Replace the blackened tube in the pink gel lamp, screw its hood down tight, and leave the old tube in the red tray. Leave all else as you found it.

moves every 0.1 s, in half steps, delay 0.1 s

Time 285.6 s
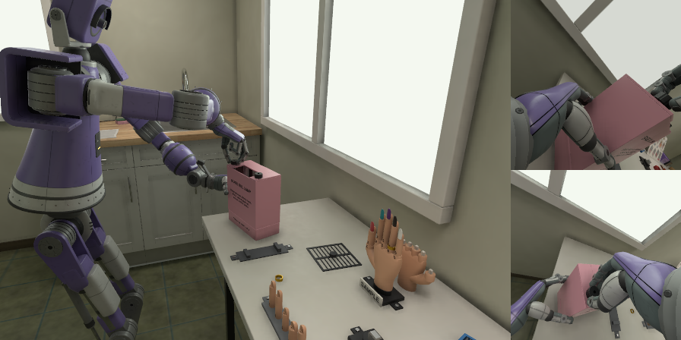C520 R485595539500600501599500483019t514530625i524563625m506563625r490543556e461539467 L491626545547509412412500453096t515515622i521396625m504403626r488403622e393580597

hold
hold
R501500498499496502500t502511497i499495498m500496498
R501500498499486502500t501503499i500498499m500499499
R501500498500452500500t500499500i500501500m500501500e513486458
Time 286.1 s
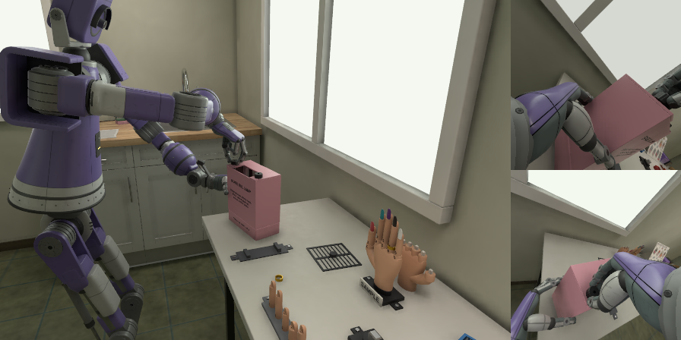C520 R485595539500600500595500467019t514530625i524563625m506563625r490544555e460540471 L491626545547509412412500453096t515515622i521396625m504403626r488403622e393580597

R500500500500418500500t499499500i500501500m500502500
R501500498502398501500t499499500i500502500m500502500e517478409
R500500500502394501500t499498500i500503500m500503500 Li500512503r499503500
R498500499500394500500t499496499i500505500m500504500r500499502
R498500499500394500500r500499505e502480431
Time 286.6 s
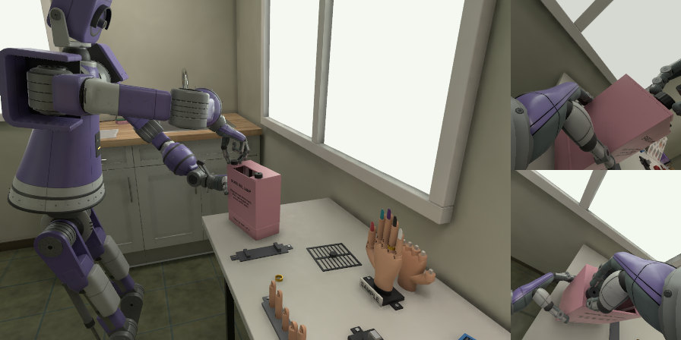C520 R485595538500600500594500534024t515526625i524565625m506566625r490544555e463536455 L491626545547509412412500453096t515515622i521396625m504403626r487403622e393580597

R500500500502402501500t500498500r500499505
R500500500502410501500t501500500r500499505e501470471
R500500500502418501500r500499505 Li500512503r500504501
R502498501502422501500r500499504
R502500501502424501500r500499503
